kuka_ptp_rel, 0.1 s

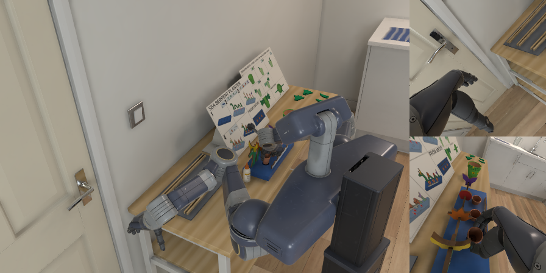R joints 61 88 -101 101 48 -93 140, 501 -386 833, 32 1 -95, 0 -100 -1, 33, tips 15 22 124, 24 70 125, 6 70 125, -10 42 56, -22 42 51. L joints -26 98 76 121 -66 -101 -91, 398 340 951, 0 0 -100, -100 0 0, 96, tips 15 12 123, 21 -106 124, 4 -106 125, -13 -107 122, -28 -104 102. Torso joints 467. Base. Camera -373 765 1891, 63 -55 -55, -69 -72 -5

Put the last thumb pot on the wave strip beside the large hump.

R: PTP_REL {A1 0.03, A2 -0.44, A3 -0.39, A4 -0.10, A5 -0.50, A6 0.24, A7 0.18}
R: GRIP(18.3)
